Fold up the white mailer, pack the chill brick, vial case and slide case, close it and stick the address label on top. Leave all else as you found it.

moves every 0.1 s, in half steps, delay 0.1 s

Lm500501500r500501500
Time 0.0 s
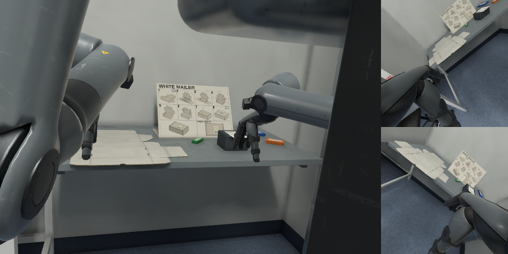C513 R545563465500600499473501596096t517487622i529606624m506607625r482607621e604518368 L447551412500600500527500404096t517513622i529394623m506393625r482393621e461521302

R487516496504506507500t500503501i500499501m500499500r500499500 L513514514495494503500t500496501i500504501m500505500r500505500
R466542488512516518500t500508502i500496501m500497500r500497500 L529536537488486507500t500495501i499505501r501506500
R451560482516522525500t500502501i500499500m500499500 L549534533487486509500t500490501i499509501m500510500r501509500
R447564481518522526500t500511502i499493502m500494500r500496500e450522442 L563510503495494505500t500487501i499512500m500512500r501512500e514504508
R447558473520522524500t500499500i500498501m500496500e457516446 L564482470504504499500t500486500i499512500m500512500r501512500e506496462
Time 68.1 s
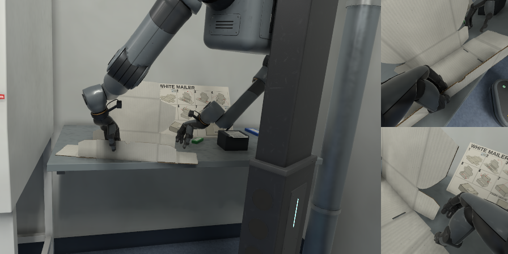C513 R495597589467594498464490593046t517515624i526578624m506578625r485579621e588501587 L432593542521594474491475404000t518460621i524445623m506445622r487447621e458511460

R467512470500502492500
R500500454499504483500
R511494445497506487500
R506494441500506494500e496514486
R494494442501508498500e487520480
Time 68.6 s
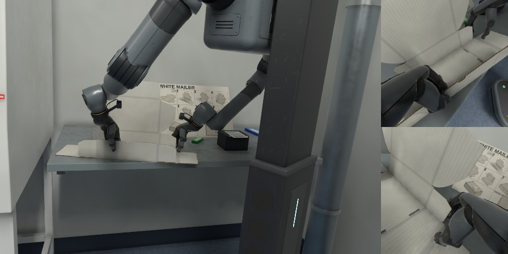C513 R493597577475597498467493594047t517515624i526579625m506578625r485579621e584506583 L432593542521594474491475404000t518460621i524445623m506445622r487447621e458511460

R480494445502508501500e478524473
R469496448504510501500
R461496454504510501500
R450496463504510501500
R444496472506510500500
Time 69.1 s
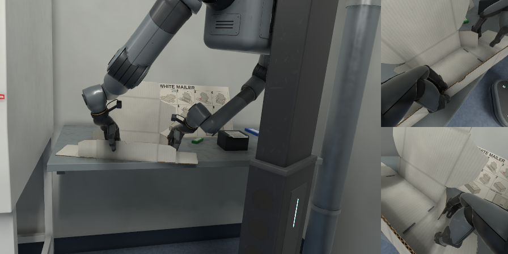C513 R487596565474596503475490596047t517515624i526579625m506578625r485579621e578511576 L432593542521594474491475404000t518460621i524445623m506445622r487447621e458510460

R438498483506512500500e441518465
R438500493508512502500e438512468
R438500507510512503500
R439500516510510501500
R444502528510512501500i500500501
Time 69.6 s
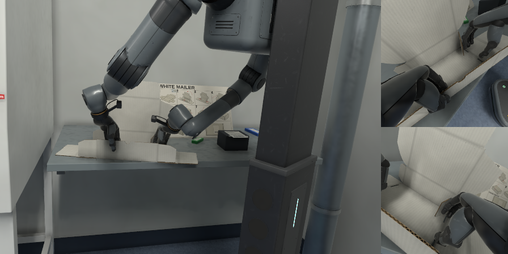C513 R470595564474595514487482597046t517515624i526578624m506578625r485579621e560516565 L432593542521594474491475404000t518460621i524445623m506445622r487447621e458511460

R450504536510512501500
R461504535510510501500
R475504530508508502500i500501500
R486502521m500501500
Rm500502500
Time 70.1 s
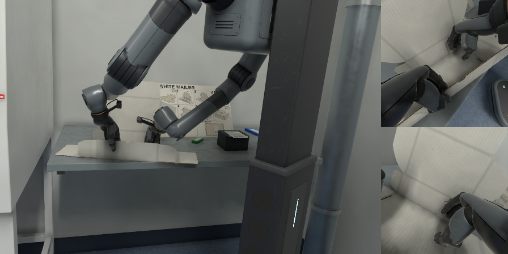C513 R462595571474594524495474597045t517515624i526578625m506576624r485579621e551516560 L432593542521594474491475404000t518460621i524445623m506445622r487447621e458511460

Ri500500499
R500502500m500503500
R510490486496494499500m500504501e519498520
R522474473490490497500e538498536
R528460475490490497500
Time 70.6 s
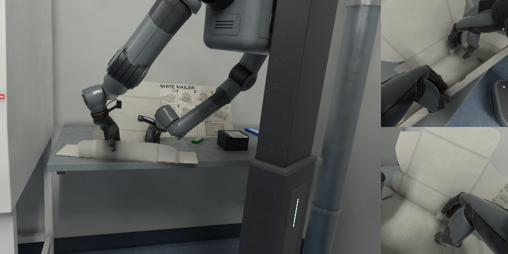C513 R464592568473594520492477597047t517515624i526578624m506579625r485579621e555515564 L432593542521594474491475404000t518460621i524445623m506445622r487447621e458511460

R528450483492492498500
R524446490492494498500m500499499
R521450491492494498500
R511470497
R502490501m500499500
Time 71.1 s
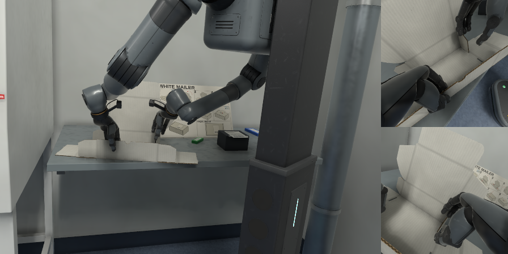C513 R471579564473596512486484598047t517515624i526578624m506579624r485579621e565514571 L432593542521594474491475404000t518460621i524445623m506445622r487447621e458511460

hold
hold
hold
hold
R495504503
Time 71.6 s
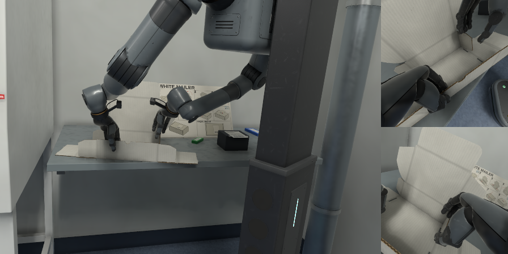C513 R471579564474596512486483598046t517515624i526578624m506578624r485579621e565514571 L432593542521594474491475404000t518460621i524445623m506445622r487447621e458511460

hold
hold
R496502501
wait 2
R527476506496498491500t500496500i500504500m500504500r500503500e523490523
R559454512493498481500t500497500i500503500m500503500e547482538
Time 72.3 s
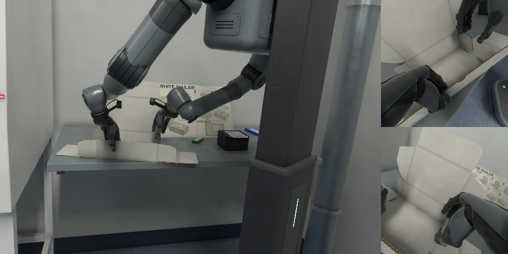C513 R473577564476596511485485598048t517515624i526579624m506579624r485579621e567513572 L432593542521594474491475404000t518460621i524445623m506445622r487447621e458511460

R576460526494498477500t500494500i501506500m500506500r499506500e559478540
R578476539498500479500t500498500i500502500m500502500r500502500e561476536
R574482554497504481500t500493500i501506500m500506500r499506500e559472535
R566480562491506481500t500498500i500502500m500502500r500502500e556466537
R546464571488498482500t500494500i500505500m500505500r500505500
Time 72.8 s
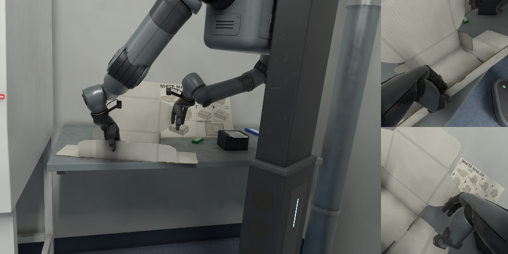C513 R494569575493600506484493599062t517508624i527586624m506586624r484586621e583506582 L432593542521594474491475404000t518460621i524445623m506445622r487447621e458511460

R525452574487486486500
R489450561488482490500t500497500
R455458543491482493500
R422476518495488496500r500501500e442494515
R412494494e423512499
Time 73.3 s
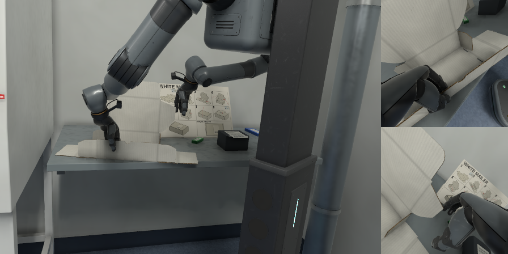C513 R490558588501600496471504596068t517504624i527589624m506589624r484589621e583497591 L432593542521594474491475404000t518460621i524445623m506445622r487447621e458510460

R441500473502496501500e446516491
R480500459504492501500
R502500455506488502500 L500518492
R508500458506488502500
R516504488502494501500
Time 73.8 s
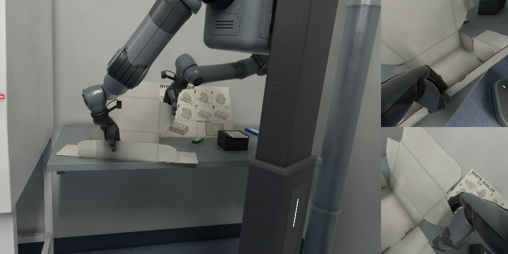C513 R484558578501600500464500593068t517504624i527589624m506589624r484589621e576500589 L432593542521594474491475404000t518460621i524445623m506445622r487447621e458510460

R524506517
R539506524498502499500
R553508513e551480510
R559508506500500500500
R553508503
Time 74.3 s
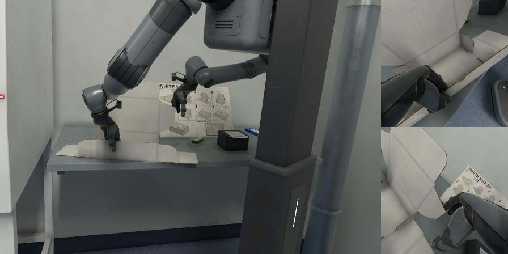C513 R496559581500600499464501593068t517504624i527589624m506589624r484589621e588496591 L432593542521594474491475404000t518460621i524445623m506445622r487447621e458511460

R533506501
hold
hold
hold
hold
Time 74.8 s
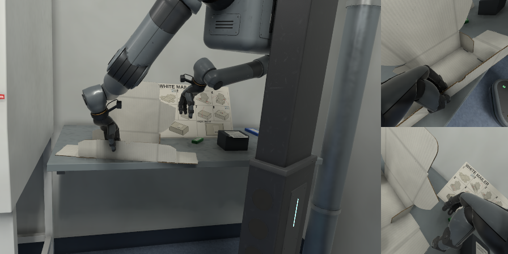C513 R501560580500600499464501593068t517504624i527589624m506589624r484589621e592495591 L432593542521594474491475404000t518460621i524445623m506445622r487447621e458511460

R506514473499496504500t500501500i500498500r500498500
R514526442498494508500t500503500i500497500m500497500r500497500
R521532427496494507500t500507500i500495500m500498500e517520478
R517532426496494507500t500502500i500498500r500498500e510522478
R502532420496494507500t500504500i500497500m500498500e496534470
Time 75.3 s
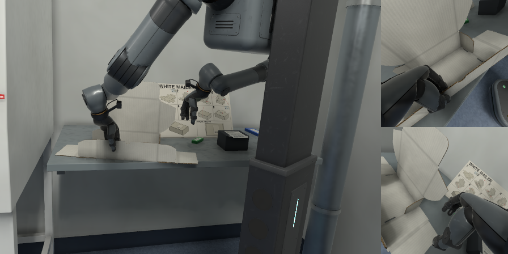C513 R504565566495600497459500591061t517509624i527585624m506587624r484587621e595499586 L432593542521594474491475404000t518460621i524445623m506445622r487447621e458511460

R486530411495496505500t501500500i500499500r500498500e477544462
R477526406493496504500t500501500e466546457
R475526406493496504500m500498500r500498500e465546455
R476532408495496503500e466544453
R478542415497496503500t500499500i500501500m500500501r500501500e466538453
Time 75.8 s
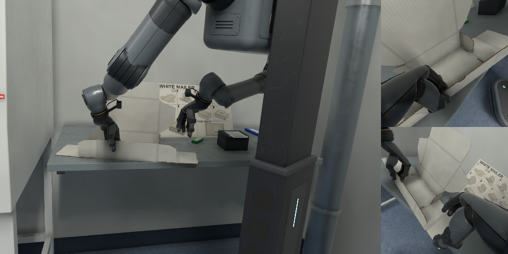C513 R499573541491599493456502590058t517510624i527584624m506584624r484584621e587511575 L432593542521594474491475404000t518460621i524445623m506445622r487447621e458511460

R481564441499496504500m500501500r500501500e472528459
R484588468501496504500t500498500i500502500m500502500r500502500e476522466
R486600490501498502500e477518471
R487596503502500501500t500498500i500502500m500502500r500502500e478514475
R494562529500502500500e490502497
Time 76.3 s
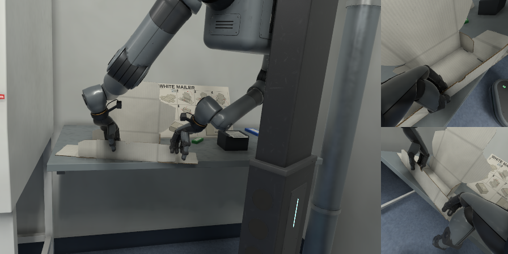C513 R496595532488599494454500589062t517508624i527586624m506586624r484586621e579517565 L432593542521594474491475404000t518460621i524445623m506445622r487447621e458511460

R495520555496504499500t500498500i500502500m500503500r500502500
R489500568494506498500t500498500m500503500
R478496564495506496500t500498500i500502500m500504500r500502500
R462494554495506496500t500497500i500502500r500502500
R450492544495506496500i500503500r500502500e470492517
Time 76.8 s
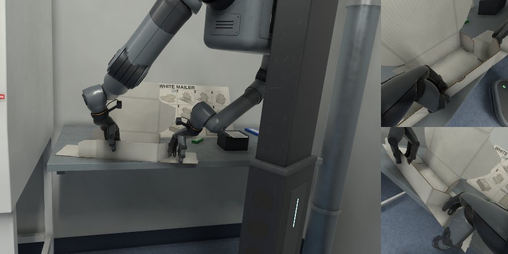C513 R492597547489599491458504591067t517505624i527588625m506590625r484589621e579515570 L432593542521594474491475404000t518460621i524445623m506445622r487447621e458511460

R441492531494506498500t500498500i500504500r500502500
R436492519494506498500i500502500m500499500r500501500
R434490506495506496500i500502500r500499500
R435488494495504496500t500502500i500498500m500497500r500497500
R439488481494504498500t500507500i500496500m500498500
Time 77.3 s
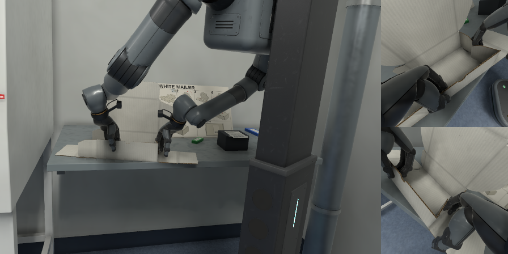C513 R476594550491599486463510593069t517504624i528590625m506589625r484589621e567515569 L432593542521594474491475404000t518460621i524445623m506445622r487447621e458511460

R444488472496506499500t501516500i499491500m500496500r500496500e448504477
R449488461497506497500t502526497i499485499m500493499
R458486457495504496500t502527496i499483499m500490499r501494500
R475492470496502499500t499490500i500504500m500501500r500499500
Ri501511501m500504501r500501500
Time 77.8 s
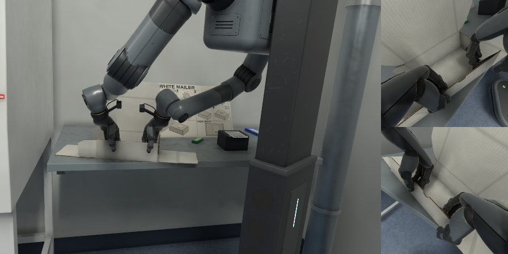C513 R465591541492598482468514594033t518529622i526576624m506581624r484583621e556516562 L432593542521594474491475404000t518460621i524445623m506445622r487447621e458511460

Rt499479502i501512500
R500502506t500495500i500503500m500498500r500498500
R510496524502498501500t500495500i500505500m500502500r500502500
R522486539504496501500t500497500
R529470537504496501500t500495500i500504500m500505500r500504500e537488539
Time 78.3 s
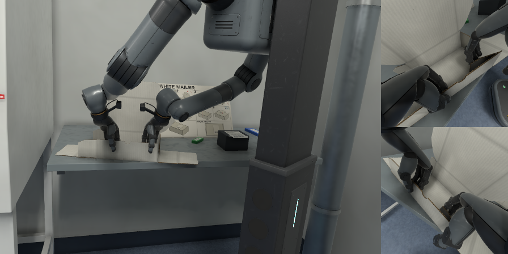C513 R467589545491598484466513593064t517508624i528590625m506586625r484586621e560516565 L432593542521594474491475404000t518460621i524445623m506445622r487447621e458511460

R527454528504496501500i500500499r500503500e535486539
R523446521t500497500i500499500m500503500r500503500e532488534
R524448517504496501500t500499500i500497500m500501500r500501500
R536468504514490502500
R550490491524484505500t500501500i500498500m500499500r500499500
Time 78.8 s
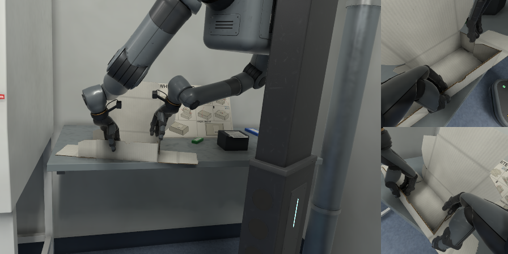C513 R476577550490599489461506592068t517505624i527589625m506589625r484589621e569513574 L432593542521594474491475404000t518460621i524445623m506445622r487447621e458511460

R556502485529480506500t500505500i500498500m500498500
R558504485531480507500t500502500r500498500e532492511
R559504483531480507500t500506500i500496500m500498500e530492513
R558504485529480508500t500499500i500499500m500500499r500498500e528492510
R558504485529480508500t500499500i500499500m500499500e527494508
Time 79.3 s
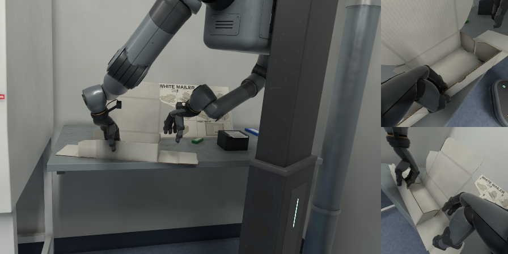C513 R492576546483597515446478581061t517509624i527586625m506587624r484587621e578511576 L432593542521594474491475404000t518460621i524445623m506445622r487447621e458511460

R554504486527482506500t500498500
R531504492518488503500
R509504498
hold
hold
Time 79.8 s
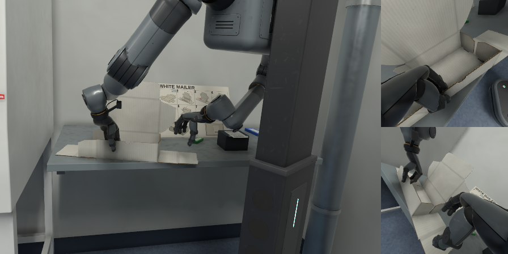C513 R499577545478594526439466572062t517507624i527586625m506587625r484586621e582511577 L432593542521594474491475404000t518460621i524445623m506445622r487447621e458511460

R507534510501492504500 L500522494
R518566516505484512500 L500524494
R524582503513488514500e497512481 L500524494
R523584484517498513500e484532452
R519586483516498511500e483536443
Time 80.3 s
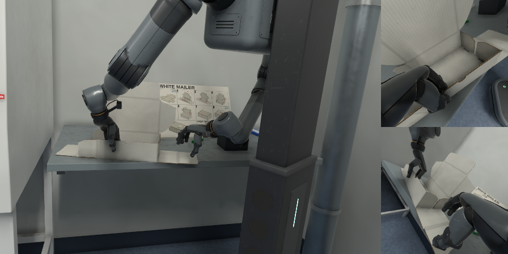C513 R504592545467589532438454564062t517507624i527586625m506587625r484586621e581513572 L432594542521594474491475404000t518460621i524446622m506446621r487447621e458510461

R514584496512494510500e486526454
R505558520507494506500
R499532541
R491512554
R490500551
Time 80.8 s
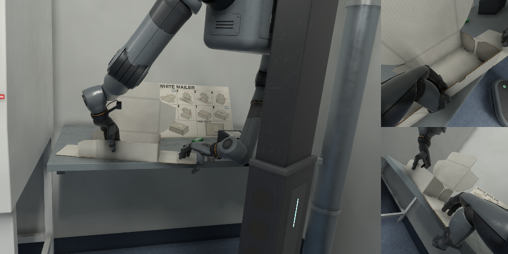C513 R506605550462585537439447559062t517507624i527586625m506587625r484586621e579516568 L432594542521594474491475404000t518460622i524446622m506446621r487447621e458511461

R489472532499496498500
R488446513497490497500
R488434507499486498500e509462557
R484434506500484500500e504460553
R478438504500482500500t499501500e501460548
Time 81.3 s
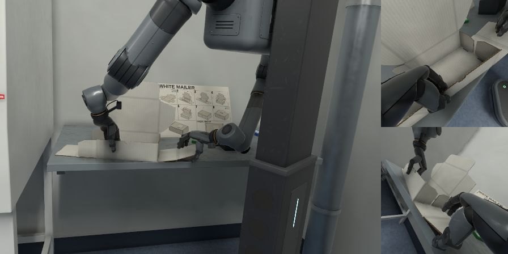C513 R504593554460586533434449555063t517506624i527586625m506587625r484586621e581510578 L432594542521594474491475404000t518460622i524446622m506445621r487447621e458511461

R474438505500480500500t499502500e500460546
R467440505500480500500e494460542
R461446506500480500500e489462538
R453452505500480500500e484464533
R446456506500482500500e482466528
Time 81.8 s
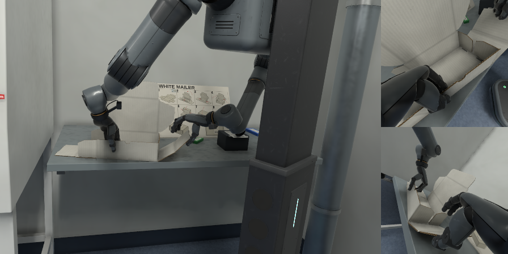C513 R494576555455586524424448540063t517507624i527586625m506587625r484586621e579498591 L432594543521594474491476403000t518460622i524446622m506445622r487447621e458511461

R440464506500482500500t499502500e476470525
R436472505500480500500e471474521
R432478504498480499500e467476520
R432484506498480499500t500502500e465478515
R430490505500480500500e462482510
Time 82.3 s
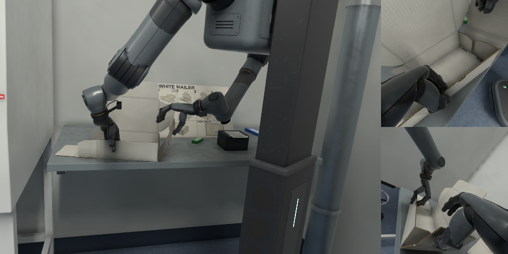C513 R478568556451586516418449527063t516507623i527586625m506587625r484586621e572491597 L432594542521594474491476403000t518460622i524446622m506445622r487447621e458511461

R434494506500480500500e462484508
R457498505t501502500e476490506
R482502503500496500500
Rt501502500 L501520490496502499500
hold
